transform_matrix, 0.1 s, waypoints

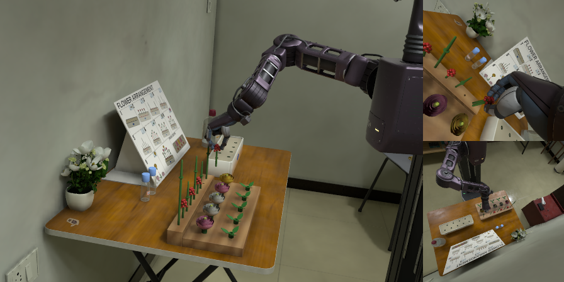R 521 -181 165, -4 -19 -98, 98 -21 0, 14, tips 12 26 105, 20 53 106, 5 52 105, -8 35 49, -18 34 44. Base. Camera 559 1144 616, -1 -95 -31, -100 -1 7
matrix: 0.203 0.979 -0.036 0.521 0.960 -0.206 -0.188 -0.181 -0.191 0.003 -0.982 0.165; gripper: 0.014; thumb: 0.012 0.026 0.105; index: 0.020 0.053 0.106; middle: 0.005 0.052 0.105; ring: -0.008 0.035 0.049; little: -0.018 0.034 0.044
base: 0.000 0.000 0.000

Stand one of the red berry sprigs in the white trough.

matrix: 0.200 0.979 -0.038 0.467 0.961 -0.203 -0.186 -0.256 -0.190 0.000 -0.982 0.214; gripper: 0.000; thumb: 0.013 0.037 0.102; index: 0.019 0.047 0.104; middle: 0.005 0.048 0.103; ring: -0.008 0.034 0.048
